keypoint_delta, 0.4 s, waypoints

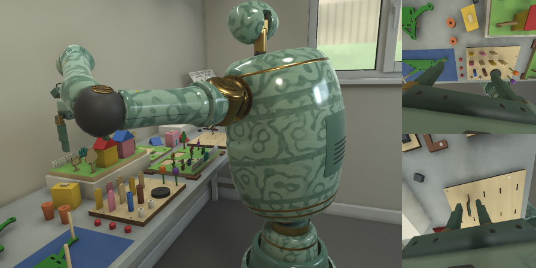R 46 365 1596, 0 100 0, 92 0 -39, 31. L -322 213 791, 0 100 0, 62 0 79, 110. Base. Camera 420, -1 25 97, 100 5 0

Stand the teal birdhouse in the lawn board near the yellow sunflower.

R500501499528501489471501513 L500500500500500500500500500 B499500500
